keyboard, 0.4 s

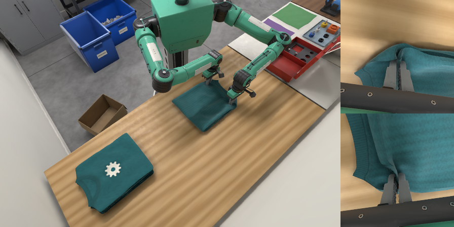R 181 1060 861, -9 99 -7, -76 -11 -63, 6. L 308 1060 699, -10 99 -8, -77 -12 -63, 5. Base. Camera 1900, -6 86 51, 100 7 0

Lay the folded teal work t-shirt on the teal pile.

R> f1 x6 L> f1 x5
